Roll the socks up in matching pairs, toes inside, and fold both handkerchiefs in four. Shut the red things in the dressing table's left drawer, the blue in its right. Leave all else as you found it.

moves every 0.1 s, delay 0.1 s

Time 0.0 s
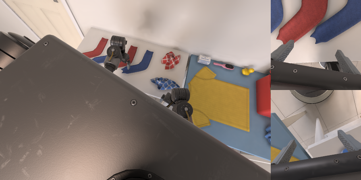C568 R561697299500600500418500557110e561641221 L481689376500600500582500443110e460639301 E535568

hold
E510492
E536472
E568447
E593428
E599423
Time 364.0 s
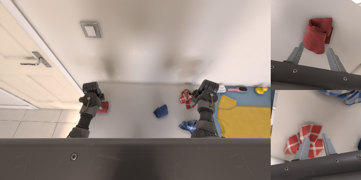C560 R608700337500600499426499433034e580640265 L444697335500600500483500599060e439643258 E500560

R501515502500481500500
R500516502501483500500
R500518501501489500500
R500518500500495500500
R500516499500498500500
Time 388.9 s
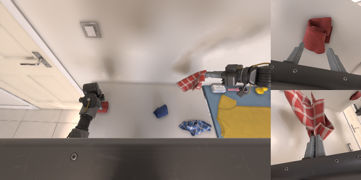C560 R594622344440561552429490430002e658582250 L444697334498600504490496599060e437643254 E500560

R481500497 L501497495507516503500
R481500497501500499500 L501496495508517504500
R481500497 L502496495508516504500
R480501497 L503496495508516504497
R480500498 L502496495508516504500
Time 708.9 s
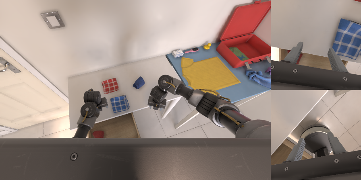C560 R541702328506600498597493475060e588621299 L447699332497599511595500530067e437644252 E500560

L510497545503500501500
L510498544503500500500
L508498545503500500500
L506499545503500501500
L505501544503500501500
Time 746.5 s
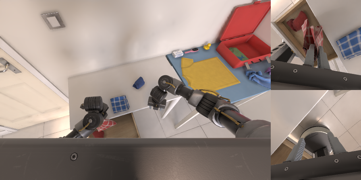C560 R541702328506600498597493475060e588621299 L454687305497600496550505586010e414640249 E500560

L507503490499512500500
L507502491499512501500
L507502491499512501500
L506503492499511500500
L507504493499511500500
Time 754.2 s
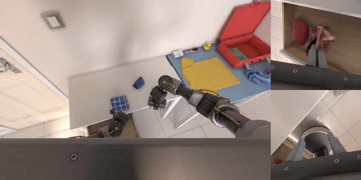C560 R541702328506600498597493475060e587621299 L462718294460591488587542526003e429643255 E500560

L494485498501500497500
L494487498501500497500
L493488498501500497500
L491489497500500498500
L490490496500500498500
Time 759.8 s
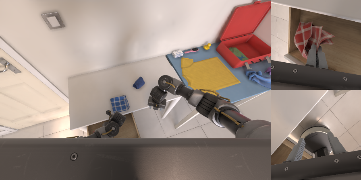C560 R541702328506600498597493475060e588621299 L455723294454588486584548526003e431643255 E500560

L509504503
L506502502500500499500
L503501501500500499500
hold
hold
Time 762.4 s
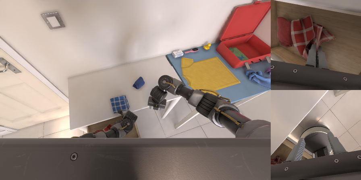C560 R541702328506600498597493475060e587621299 L473733298456589487585546525003e453641260 E500560

L502502499
hold
hold
hold
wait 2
Le494500502
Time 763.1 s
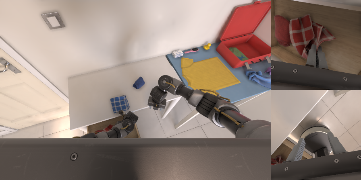C560 R541702328506600498597493475060e587621299 L474733298457589487585545525003e454641260 E500560

hold
Le492500503
L501502500
L501503500
L503504499500499499500
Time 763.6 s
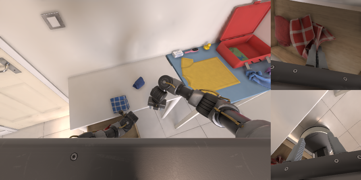C560 R541702328506600498597493475060e588621299 L474734298456589487585546525003e452641262 E500560

L502505499
L502506498
L502506499
L503506499501500499500
L504506499
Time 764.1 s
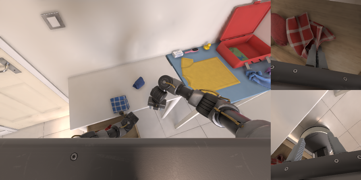C560 R541702328506600498597493475060e588621299 L475737297457589487586545526003e455640262 E500560

L503506498
L502506499
L502505499
L502503500e500500503
L501501500e497501502
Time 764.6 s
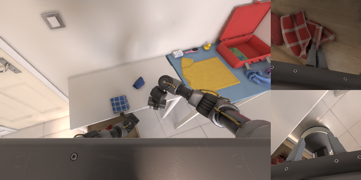C560 R541702328506600498597493475060e587621299 L477740297458590487586544526003e458640263 E500560

Le498500501
hold
hold
L500500500500500500506
L500499500500500500512
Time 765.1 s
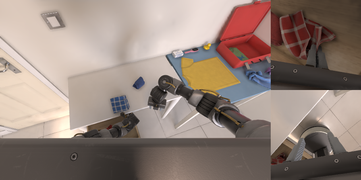C560 R541702328506600498597493475060e587621299 L477740297458590487586544526007e458640264 E500560

hold
L499499499500500500507
hold
L500499500
hold
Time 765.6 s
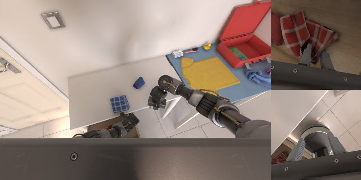C560 R541702328506600498597493475060e588621299 L477740297458590487586544526022e457640263 E500560

hold
hold
L501496500500500498500
L502493500501500497504
L503490499501500496500
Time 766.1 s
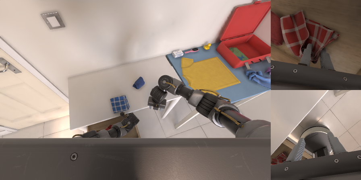C560 R541702328506600498597493475060e587621299 L477738297460591488587541527026e454641262 E500560

L504487498501500495506
L502485499502500493500
L502485499503500491500
L500485499503500491500
L499485499503500491504
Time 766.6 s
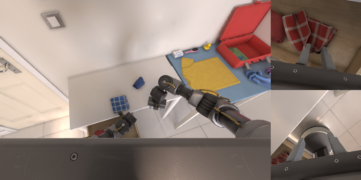C560 R541702328506600498597493475060e588621299 L479730296473596492592529528029e443643253 E500560

L499485498503500491500
L499485499503500491500
L497485499502500492500
L496486499502500493504
L495487499502500494500
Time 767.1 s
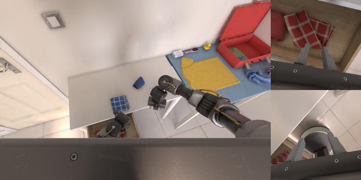C560 R541702328506600498597493475060e587621299 L477722296488599496595513529037e436644242 E500560

L494487498502500495500
L492487498501500496500
L491488498501500496503
L491488498501500496500
L490488497502500496500
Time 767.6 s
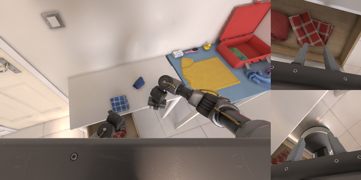C560 R541702328506600498597493475060e588621299 L473715295497600499596504529040e433644232 E500560

L492491498501500497500
L493494498501500498500
hold
L499499500
hold
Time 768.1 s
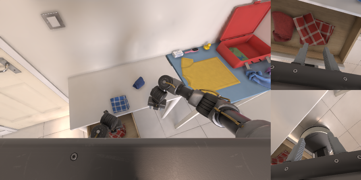C560 R541702328506600498597493475060e588621299 L471712294500600500596500529040e433643227 E500560

hold
L498501501502499501497
L496503501505498502500
L493505503509497503500
L492506503511496504486
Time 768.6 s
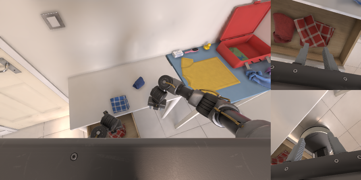C560 R541702328506600498597493475060e587621299 L468714295496599509595501532030e425643230 E500560

L491507504512496504500
L491508504512496504493
L492509505512496504500
L492510505512496505494
L491511505511496505500
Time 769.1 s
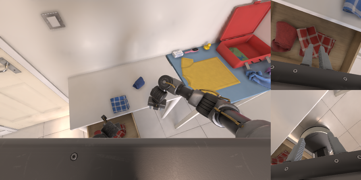C560 R541702328506600498597493475060e588621299 L464719298486594531592500540010e410640245 E500560

L491511506511496504500
L492511507509497504500
L492513507506498503497
L493515507505499503500e507501504
L493516508505499502495
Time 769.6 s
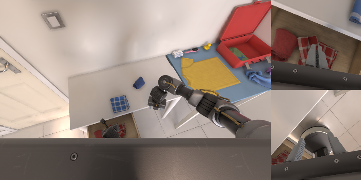C560 R541702328506600498597493475060e587621299 L460726302479588543590500544000e413640252 E500560

L493516510505499502500
L493517509504499502500
L494516508503499502500
L494515508
L496512506
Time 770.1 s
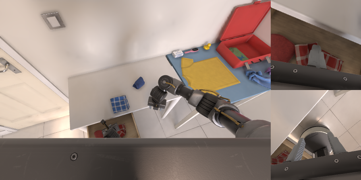C560 R541702328506600498597493475060e587621299 L456734306476585547589500545000e419641252 E500560

L497509505
L499505502
hold
L500500500
hold
hold
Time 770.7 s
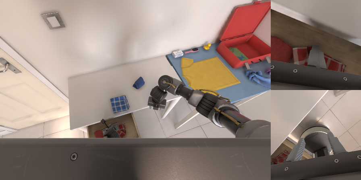C560 R541702328506600498597493475060e587621299 L455736307476585547589500545000e420642252 E500560

L500501501
L500502502500501500500
L499502503
L499503504501501500500
L499504505501502500500
L499504505
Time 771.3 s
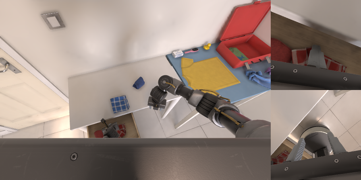C560 R541702328506600498597493475060e588621299 L455738309477585548590500544000e421642253 E500560

L499503504500501500500
L499503502
hold
hold
L500500500
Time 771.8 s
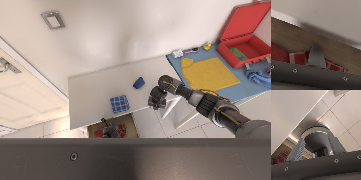C560 R541702328506600498597493475060e587621299 L455739310477585548591500542000e421642253 E500560

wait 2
L500501500
L500502500
L500502500
L500503499
L500503499
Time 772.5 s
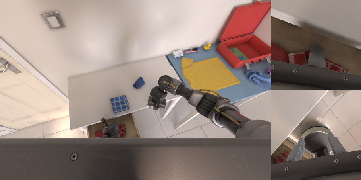C560 R541702328506600498597493475060e587621299 L455740310477585548591500543000e422642253 E500560

L500503500
L500502501
L500502500
L500503500
L500503500
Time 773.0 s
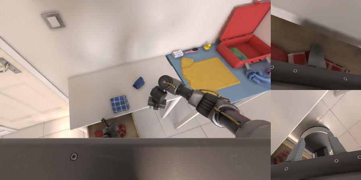C560 R541702328506600498597493475060e588621299 L455742310477585548591500542000e423642253 E500560

hold
L500499500
hold
hold
hold
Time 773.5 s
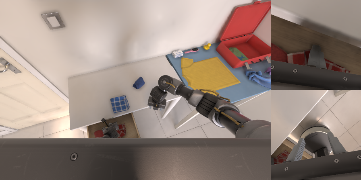C560 R541702328506600498597493475060e587621299 L455742311477585548591500542000e423642253 E500560

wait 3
L500500499
hold
L500501500
L501501500500501500500
L503501501
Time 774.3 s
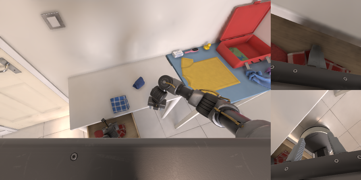C560 R541702328506600498597493475060e587621299 L455742310478585548591500542000e423642253 E500560

L505501501500502500500
L507501502
L508501502500503500500
L510501502499503500500
L510501502499503500500
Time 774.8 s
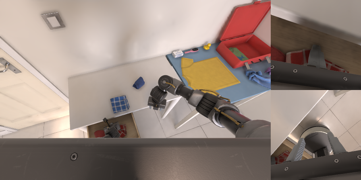C560 R541702328506600498597493475060e587621299 L459742311480585549592500538000e425642254 E500560

L510501502500503499500
L509501502500503499500
L510501503500503500500
L510501503500503500500
L510501502500504500500
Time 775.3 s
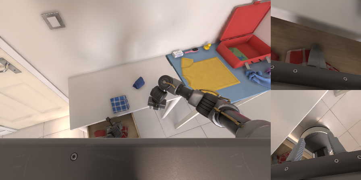C560 R541702328506600498597493475060e587621299 L464742312483585550594500533000e428642255 E500560

L509501502500504500500
L510500502500504500500
L510501501500505500500
L510501501500505500500
L510501501499504499500
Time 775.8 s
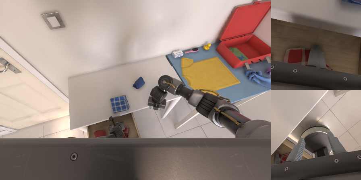C560 R541702328506600498597493475060e587621299 L469742313487585551597500525000e430643256 E500560

L510501502499504499500
L509501502500504500500
L509501502500504500500
L510501502500504500500
L510501502500504500500
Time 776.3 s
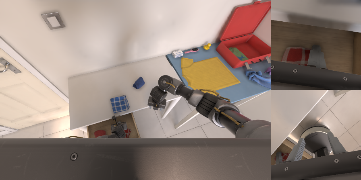C560 R541702328506600498597493475060e588621299 L474742314490585552598500518000e432642258 E500560

L510501502500504500500
L510501502500504500500
L509500502500503500500
L507501502500503499500
L505501502
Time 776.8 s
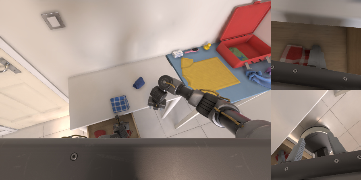C560 R541702328506600498597493475060e587621299 L479742315494585553599500512000e435642259 E500560

L502501500500501500500
L501501500
hold
hold
L500497499500501500500
L499494498500502500510
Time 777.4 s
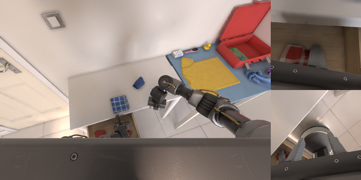C560 R541702328506600498597493475060e587621299 L479741315494585553599500511000e435642259 E500560

L498493498501502500508
L496495498502503500516
L495497498502504500500
L494499499502503500519
L494500499502502500500
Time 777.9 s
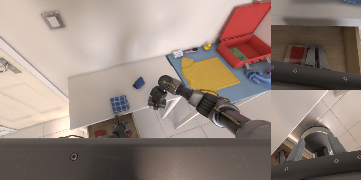C560 R541702328506600498597493475060e588621299 L478739314497583555600500506016e429642258 E500560

L497501499502502500500
L499501499501502500500
L499501500
hold
hold
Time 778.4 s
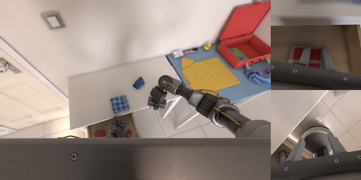C560 R541702328506600498597493475060e587621299 L476740314498582557600500503025e428642258 E500560

hold
L500501500
L500502500
L501503500
L501503500
L500502500
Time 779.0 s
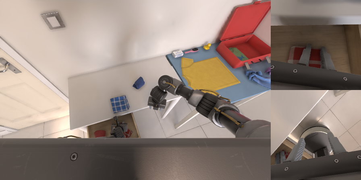C560 R541702328506600498597493475060e588621299 L476741314498582557600500503025e430642258 E500560

L500502500
L500503499
L500503499
L500503500
L500499500
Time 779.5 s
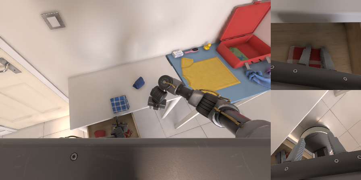C560 R541702328506600498597493475060e587621299 L476742314498582557600500503025e431642258 E500560

hold
hold
hold
hold
hold
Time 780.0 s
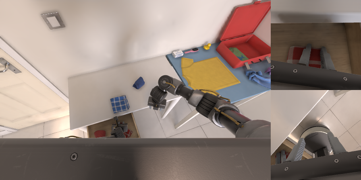C560 R541702328506600498597493475060e588621299 L476741314498582557600500503025e430642257 E500560

hold
L499501500
hold
L500502500
L500503500500500500496
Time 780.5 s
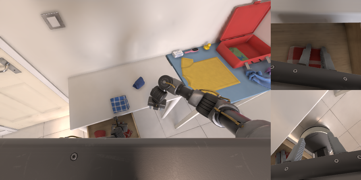C560 R541702328506600498597493475060e588621299 L476742314498582557600500503025e431642258 E500560

hold
L500503500
hold
L500503499500500500496
L500502499
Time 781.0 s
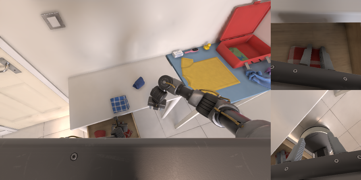C560 R541702328506600498597493475060e587621299 L476742314498582557600500504018e431642258 E500560

hold
L500502500499500500497
hold
hold
L501503499500501499497
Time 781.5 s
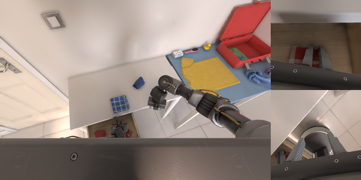C560 R541702328506600498597493475060e587621299 L476742314498582557600500504013e431642258 E500560

hold
L500502499499500500494
L500502500499500500494
hold
hold
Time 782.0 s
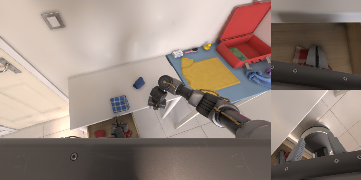C560 R541702328506600498597493475060e587621299 L476742314498582557600500503004e431642258 E500560

hold
hold
L500503500
hold
hold
L500502500
hold
L500502500499500500495
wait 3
